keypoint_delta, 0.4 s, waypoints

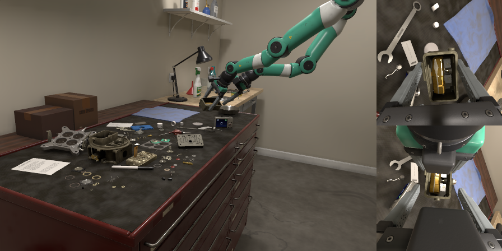R 186 245 1529, -76 65 6, -42 -56 71, 80. L 116 276 1506, -44 81 39, -41 -57 71, 68. Base. Camera 406, 1 26 97, 100 -4 0

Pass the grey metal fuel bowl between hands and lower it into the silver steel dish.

R500500500 L499499500505506493497495507 B509422518
